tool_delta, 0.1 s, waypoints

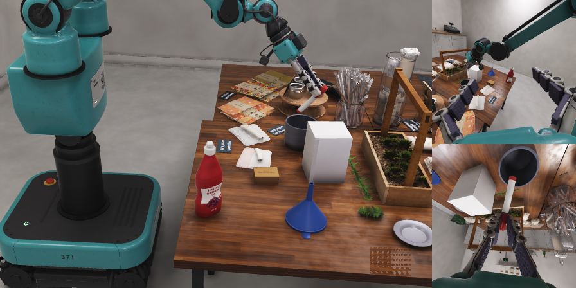R 296 540 1250, 60 76 -24, 45 -7 89, 15. L -49 349 1528, 31 7 -95, -85 -42 -31, 116. Camera 745, 2 50 86, 100 -3 0

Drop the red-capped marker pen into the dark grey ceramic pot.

R503521513503498491496 L500501501500500500500
